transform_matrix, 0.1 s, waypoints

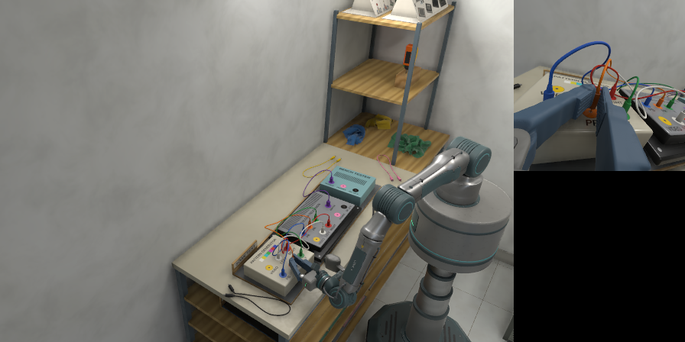R 600 348 102, 84 -54 -1, -54 -84 0, 8. Base. Camera 348 1556 1325, 26 -79 -55, -95 -30 -2
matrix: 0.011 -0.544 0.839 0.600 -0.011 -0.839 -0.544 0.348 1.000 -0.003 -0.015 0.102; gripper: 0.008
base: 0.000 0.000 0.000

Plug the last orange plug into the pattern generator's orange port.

matrix: 0.015 -0.544 0.839 0.600 -0.010 -0.839 -0.544 0.348 1.000 0.000 -0.018 0.090; gripper: 0.005
